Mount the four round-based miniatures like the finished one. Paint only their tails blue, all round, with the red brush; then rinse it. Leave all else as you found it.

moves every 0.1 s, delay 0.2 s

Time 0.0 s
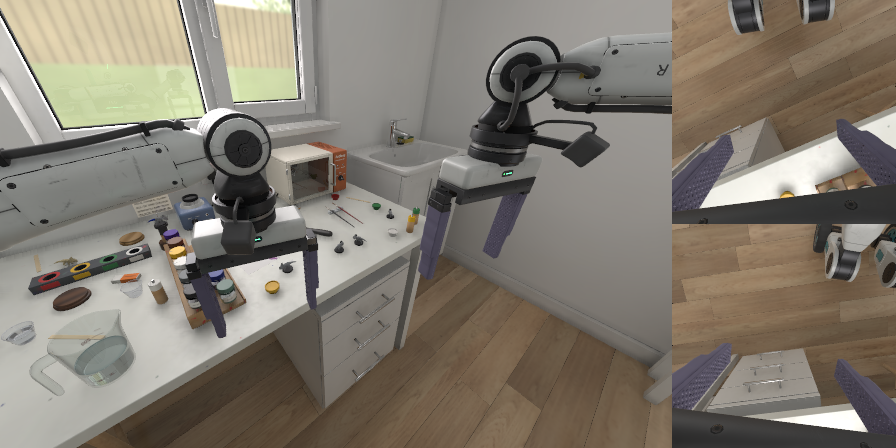C530 R551569330500600500407500463128e610503284 L473585316500600500407500463128e415528269 E478531

hold
R500498500 L500498500
R500492500e500492500 L500492500e500492500
R500485500e500484500 L500485500e500484500
R500479500e500479500 L500479500e500479500
R500475500e499478499 L500475500e501477500
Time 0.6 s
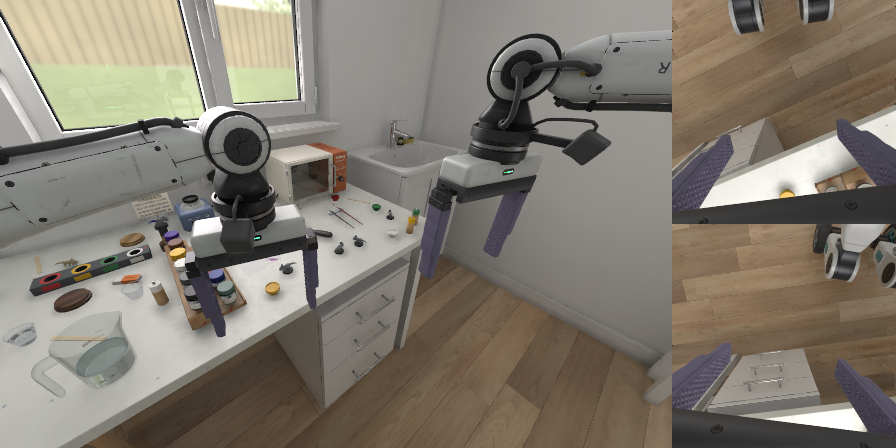C530 R551569330500600500407500463128e610504284 L473584316500600500407500463128e415528269 E478531

R500476500e499479499 L500476500e501479500
R500480500e500481500 L500480500e500481500
R500481500e500481500 L500482500e500481500
R500482500e500481500 L500482500e500481500
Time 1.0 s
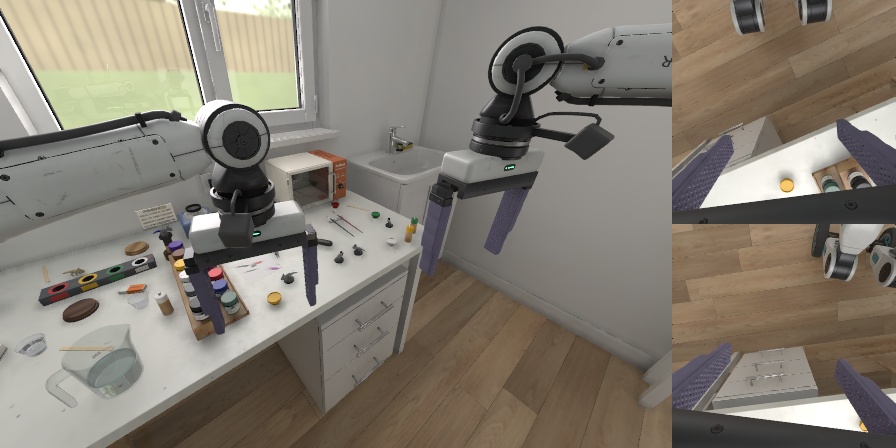C530 R551568330500600500407500463128e610504284 L473583316500600500407500463128e415528269 E478531

R500482500e500481500 L500482500e500482500
R500482500e500481501 L500482500e500482500
R500481500e500481500 L500481500e500481500
R500481500e500481500 L500481500e500481500
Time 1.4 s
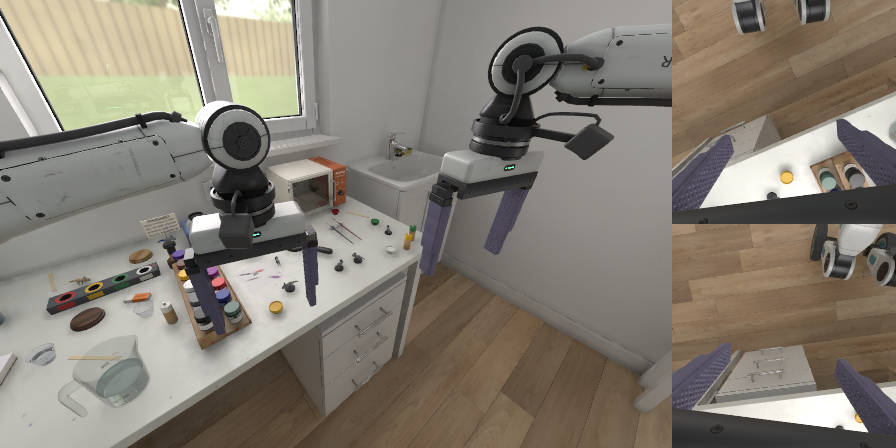C530 R551568330500600500407500463128e610504284 L473583316500600500407500463128e415528269 E478531

R500485500e501482501 L500485500e499483500
R500493500e501488501 L500492500e499489501
hold
L500501500
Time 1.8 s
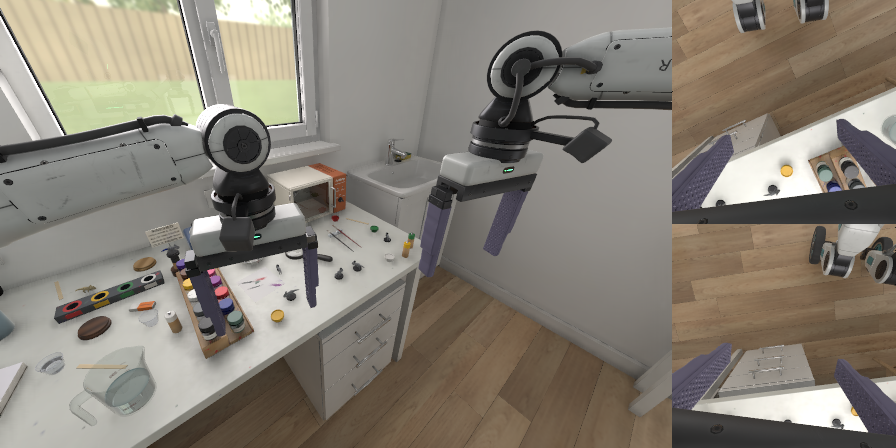C530 R550569330500600500407500463128e610504284 L473584316500600500407500463128e415528269 E478531

hold
hold
hold
E511501
E537502
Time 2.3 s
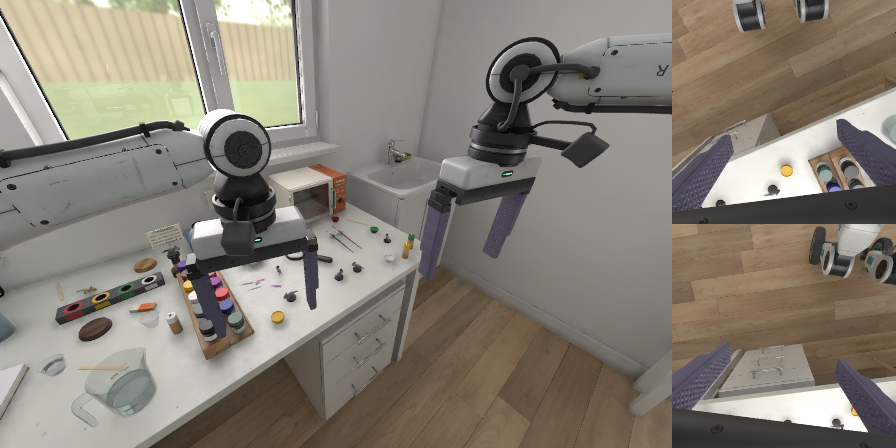C530 R551570330500600500407500463128e610503284 L473585316500600500407500463128e415528269 E478531

E570503
E601505
E621506
E626506
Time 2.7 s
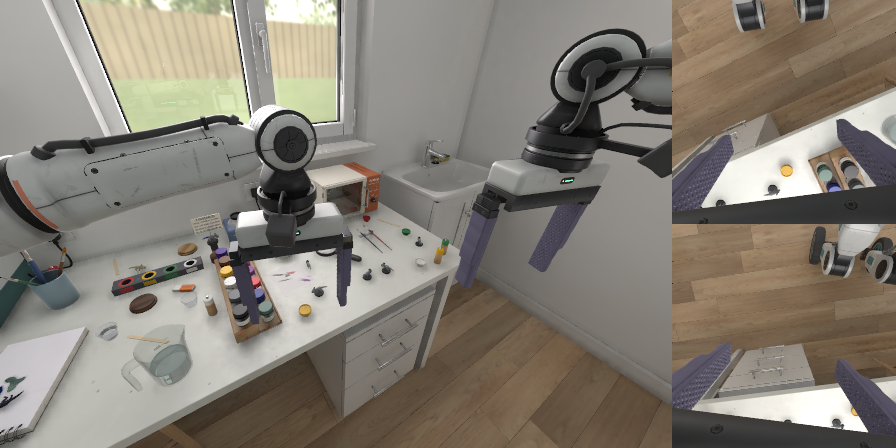C531 R569569319500600500402500480128e619503263 L490585320500600500402500480128e424528284 E489531

E614505
E587504
E552502
hold
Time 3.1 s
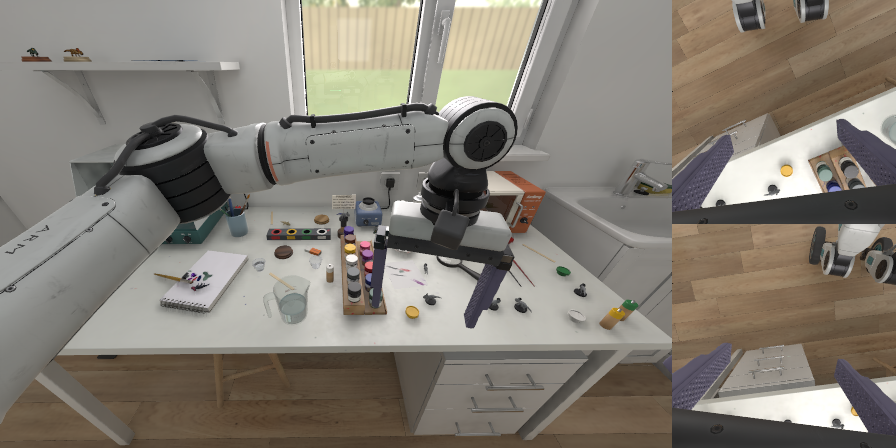C532 R605569272500600500405500532128e621503199 L537584312500600500405500532128e463527315 E519533

hold
hold
hold
hold
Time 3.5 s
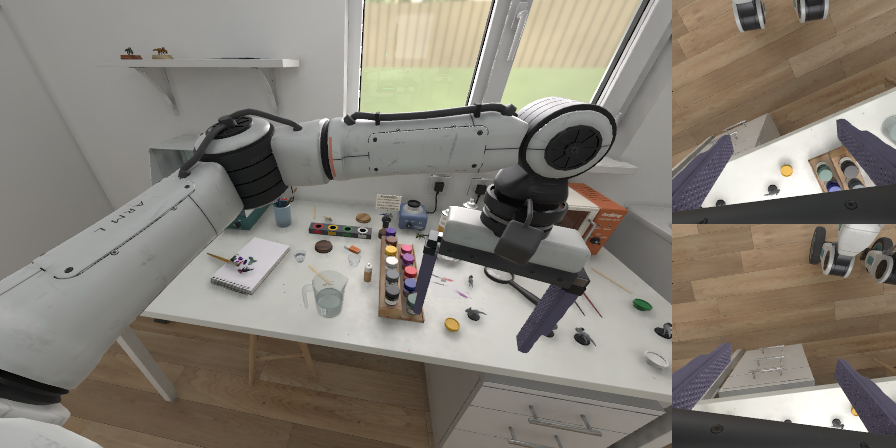C533 R610569259500600500410500544128e616502184 L548584307500600500410500544128e474527319 E526533

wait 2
L502501502500500499500
L507502507500499496500
L512505513501497492500
L517507520501495489500
L522507528502494486500
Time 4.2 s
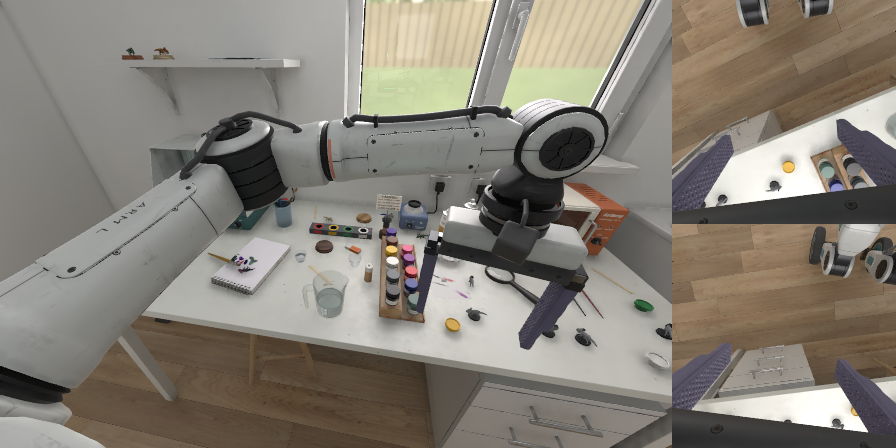C533 R610569259500600500410500544128e616502184 L550585309504600500410504543128e474528319 E526533

L525507536503494482500
L526506543505493479500
L526504550506493477500
L523501556508493476500
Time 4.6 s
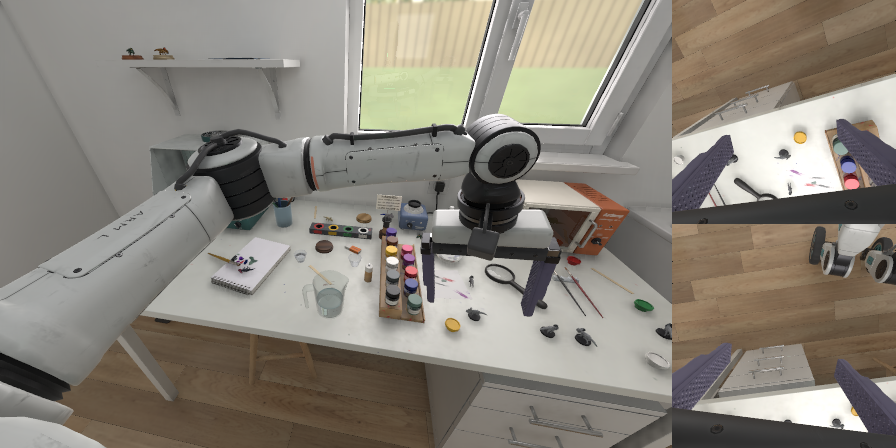C533 R610569259500600500410500544128e616502184 L560588322527596505409524535128e468533322 E526533

L518498562510493475500
L511494564512494475500
L503491564514495475500e465523504
L495489561516496476500e465522502
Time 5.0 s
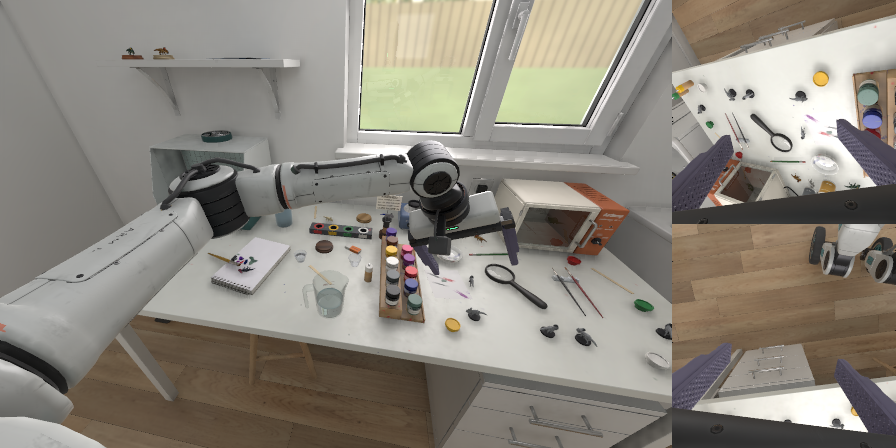C533 R610569259500600500410500544128e616503184 L569588348558579521420551531128e457543326 E526533

L487487555517498478500e463523499
L481487546518500480500e465523497
L476487537519501483500e466519495
L473488526519503486500e467518493
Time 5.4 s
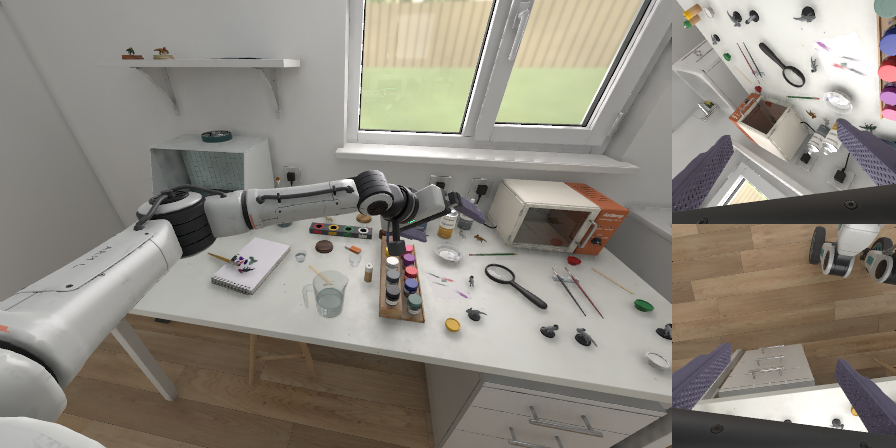C533 R610569259500600500410500544128e616503183 L566583373579547539439567542128e442553327 E526533

L471491515518505488500e468518491
L471494507517506490500e470515490
L473497499515507493500
L476499493513507495500
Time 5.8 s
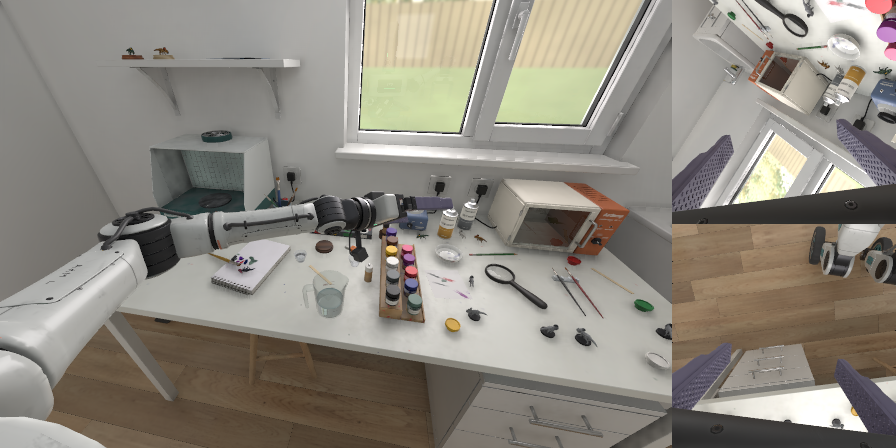C533 R610569259500600500410500544128e616503183 L553579383588519543456563564128e427560324 E526533

L478501491512507496500
L481503490509507497500e483506492
L486504491507506498500
L490503492505504499500
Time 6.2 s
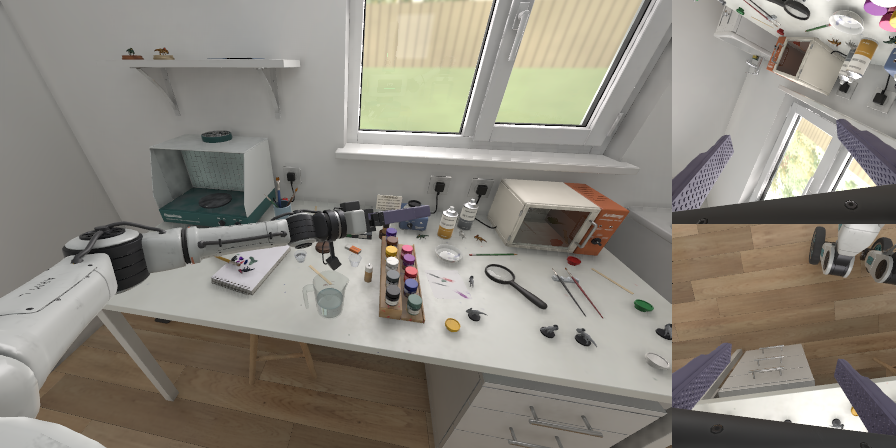C533 R610569259500600500410500544128e616503184 L543579380593504535468551579128e416564320 E526533

L494501495503502500500
hold
hold
hold
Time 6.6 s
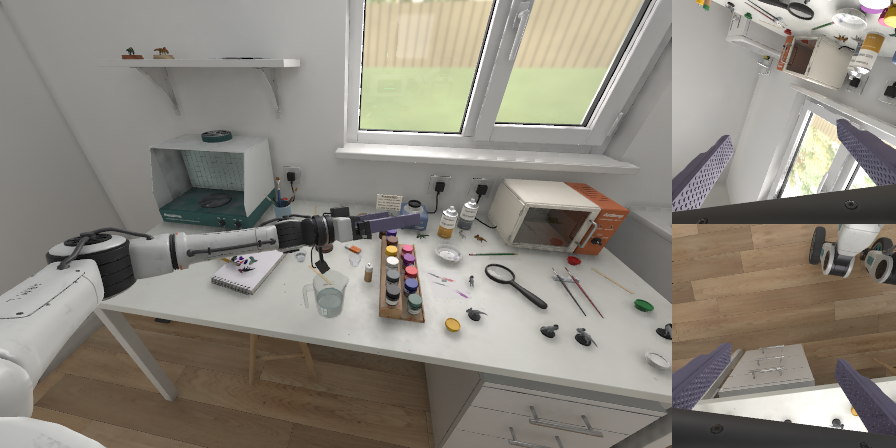C533 R610569259500600500410500544128e616502184 L539580377595501530473546584128e412565317 E526533

hold
R500501499501501501500
R501502499502504504500
R502504498504507507500e503509489
R502506498505509510500e503512483
R501508498507510513500e504517481
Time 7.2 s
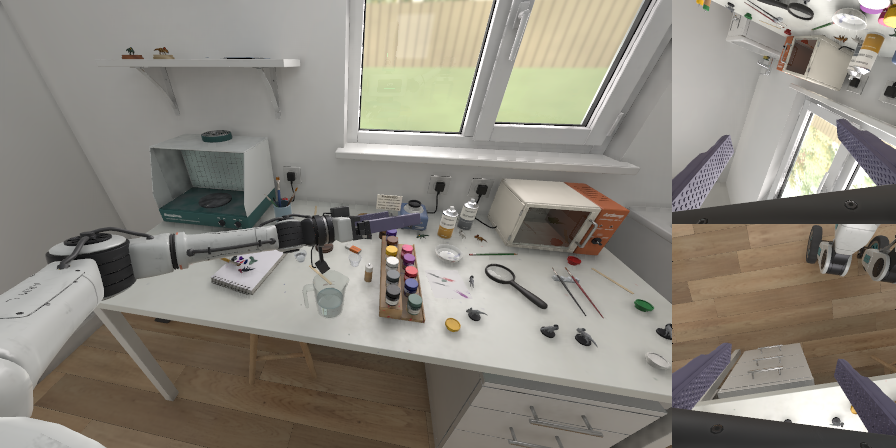C533 R610569258498600502411497546128e617504182 L539580377595501530473547584128e412565317 E526533

R500510501508512516500e505522479
R499511503509514519500e506528479
R496512507510514521500e507534480
R492512512510514523500e507538483
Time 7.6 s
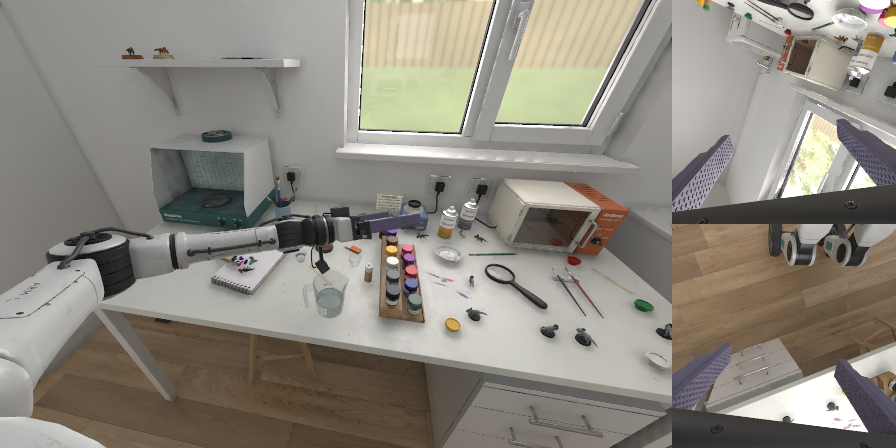C533 R611572258479597514423475558128e618511174 L539580377595501530473547584128e412565317 E526533

R489512517510513525500e507542488
R485511521510512526500e506542493
R482509526509511526500e506544499
R479507529508509526500
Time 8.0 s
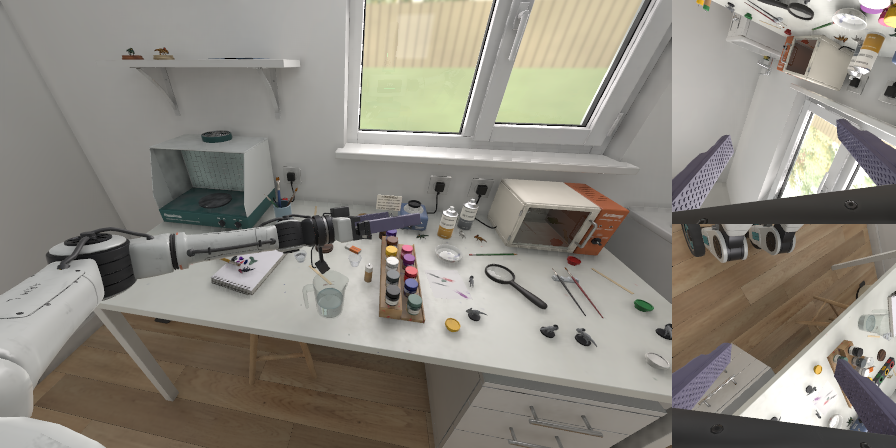C533 R608578263452581535451442566128e622529167 L539580377595501530473547584128e412565317 E526533

R476506531507506525500e506541511
R475504532505505523500e504538515
R473501532504503521500e503534519
R473502529502501519500e502529520
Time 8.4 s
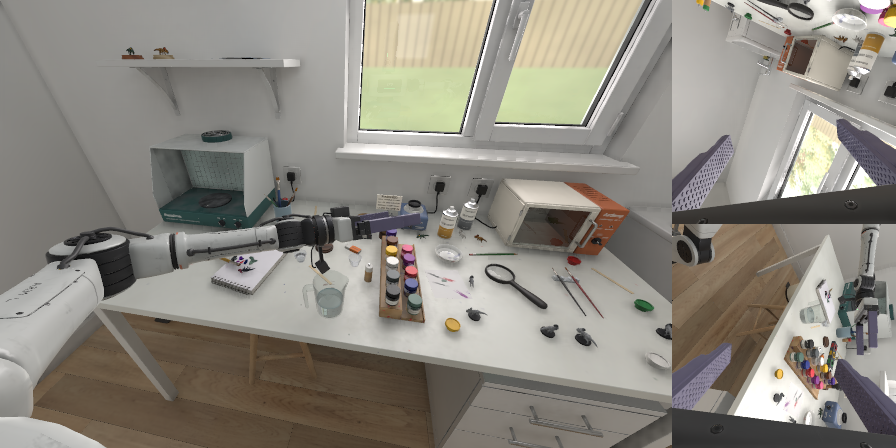C533 R599581275431551551488422562128e624548168 L539580377595501530473547584128e412565317 E526533

R474500526501500516500e502521521
R476499523500500513500e501517518
R480499518500500510500e501512517
R484499513500500507500e500509512
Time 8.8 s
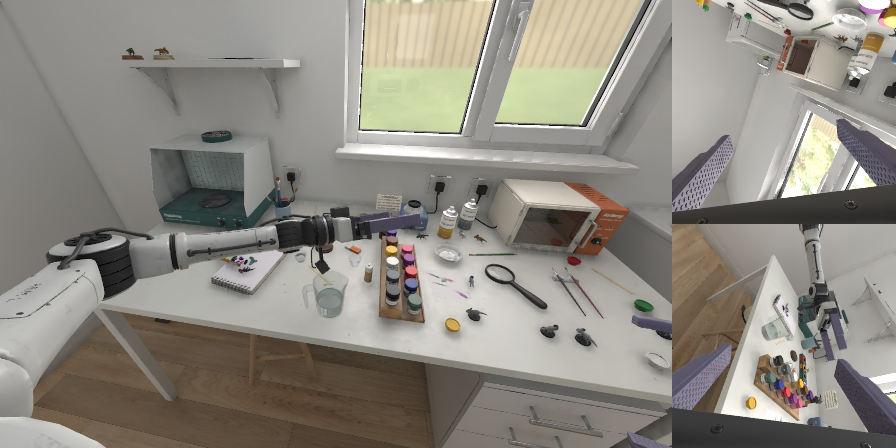C533 R586582288421527554513420559128e625561178 L539580377595501531472547584128e412565317 E526533

R490499508500500504500e500505508
R495500503
R499500501
R500500500500500500500
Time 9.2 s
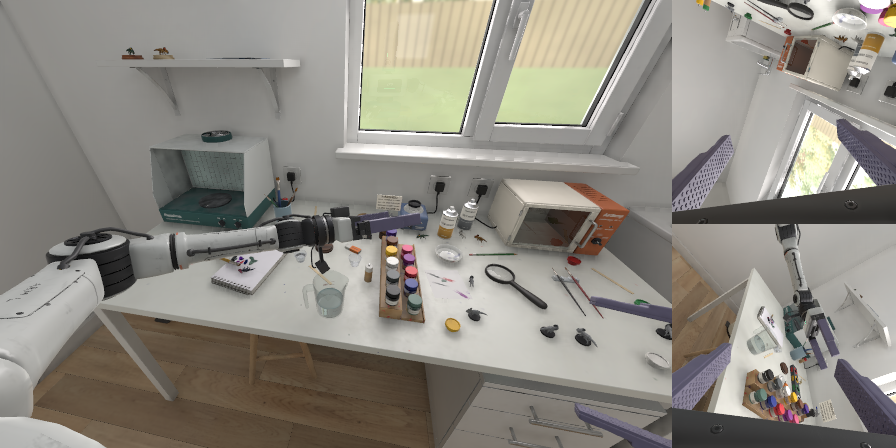C533 R579581295418518554522422559128e625565184 L539580377595501530473547584128e412565317 E526533

hold
hold
R490486498502496506460 L491496483504507501460
R479473497504492511460 L482493465509514502460
R478472497504492511460 L474490452512520502460
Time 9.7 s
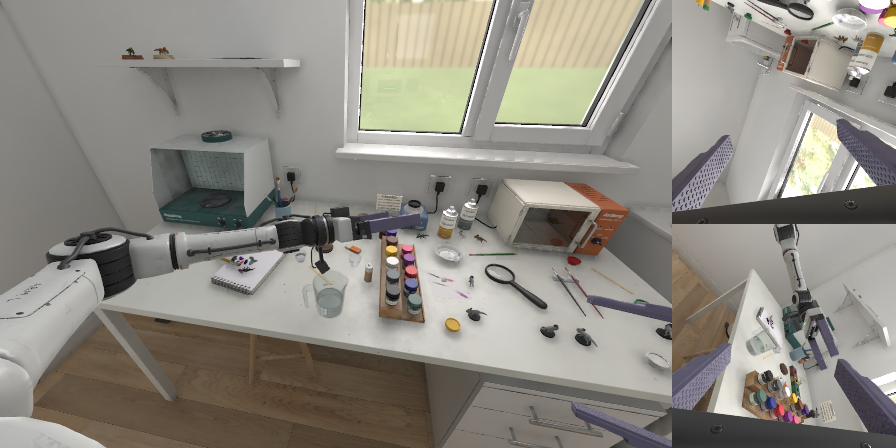C533 R579580295417516553523422559128e625565184 L539580376596501529474546585128e412565317 E526533

R483477498503493509500 L470489444514524501460
R490487498502496506500 L467488440515525500460
R497496499501499502460 L466489440515525499460
R500499500500500500460 L466488440515525497472
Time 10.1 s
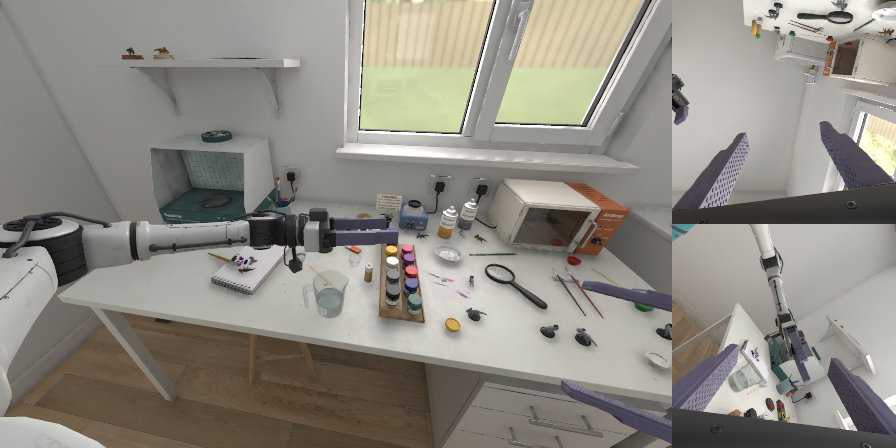C533 R570569294410501544528423558101e625570189 L527575355600500499500528596085e401556314 E526533

R500500500500500500475 L467489442514524496500
L473491454511520496500
L481493467508515497500
L490496483504508498500
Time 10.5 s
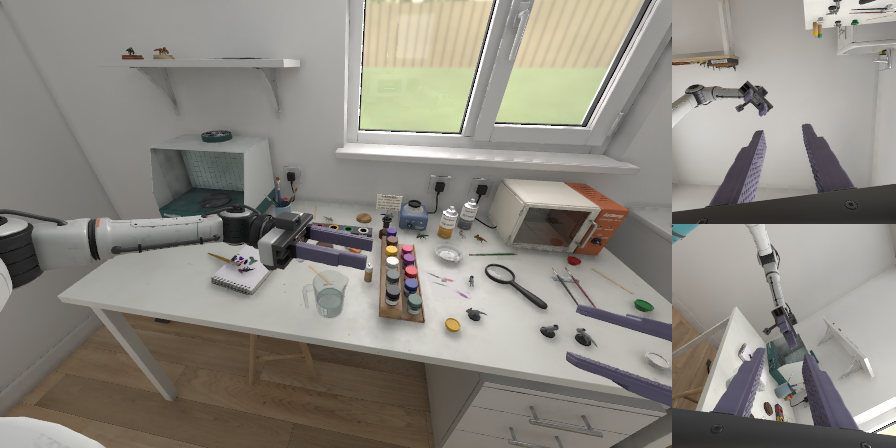C533 R570569293410500544528423558046e625570189 L512570330594500466534506594046e393552308 E526533

L496499494501503499500
hold
hold
E498500
